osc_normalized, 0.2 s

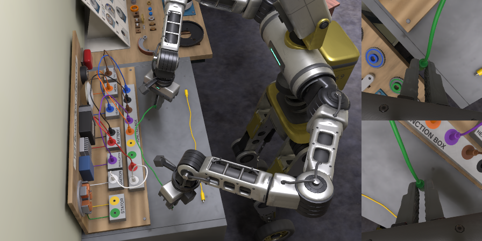R 486 -64 126, 22 -3 -98, 69 -71 17, 10. L 519 303 126, 27 -2 -96, -86 -45 -23, 10. Base. Camera 600 775 1174, -14 -58 -81, -97 24 -1

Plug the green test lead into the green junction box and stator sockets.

[0.060, 0.146, 0.040, 0.153, -0.064, -0.114, 1.00, 0.052, 0.079, 0.039, -0.186, -0.017, 0.145, 1.00, 0.000, 0.000, 0.000]
